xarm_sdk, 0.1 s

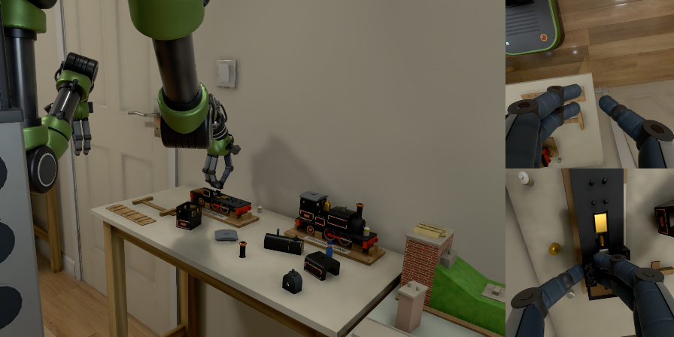R 596 175 88, -6 0 -100, -100 3 6, 8, tips 0 -13 145, 12 12 147, -12 13 146. L 294 440 192, 0 0 -100, 24 97 0, 20, tips 0 19 146, 12 -18 147, -12 -18 147. Base. Camera -269 -682 452, 74 62 -25, 65 -76 4
right.set_servo_cartesian([595.7, 175.2, 87.9, 176.4, -0.4, -91.5])
right.set_gripper_position(57)
right.move_thumb(0.0, -13.2, 144.8)
right.move_index(11.5, 11.9, 146.7)
right.move_middle(-11.5, 12.7, 146.3)
left.set_servo_cartesian([293.5, 440.0, 191.8, -179.7, 0.0, 166.2])
left.set_gripper_position(135)
left.move_thumb(0.0, 19.2, 145.8)
left.move_index(11.5, -18.0, 146.7)
left.move_middle(-11.5, -17.8, 146.6)
base.move(0.0, 0.0, 0.0)

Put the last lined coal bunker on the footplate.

right.set_servo_cartesian([595.9, 175.1, 85.0, 176.8, -0.4, -91.5])
right.set_gripper_position(0)
right.move_thumb(0.0, -6.3, 141.9)
right.move_index(11.5, 5.5, 144.2)
right.move_middle(-11.5, 7.0, 144.4)
left.set_servo_cartesian([293.5, 440.3, 191.7, -179.7, 0.0, 166.2])
left.set_gripper_position(139)
left.move_thumb(0.0, 19.5, 145.9)
left.move_index(11.5, -18.0, 147.0)
left.move_middle(-11.5, -18.3, 147.0)
base.move(0.0, 0.1, 0.0)
